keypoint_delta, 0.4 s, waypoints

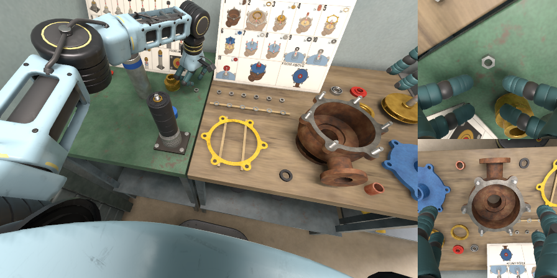R 365 169 210, 0 100 0, -98 0 21, 112, tips 19 -66 131, 19 66 131, -19 66 131, -19 -66 131. L -65 432 529, -11 99 9, -64 0 -77, 27, tips 18 22 109, 19 -21 109, -19 -21 109, -19 21 109. Base. Camera 1289, 0 85 53, 100 0 0

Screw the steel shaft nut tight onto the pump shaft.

Ri500500500 L498536500504499502499499495t500500500i500500501m500499500 B500500500
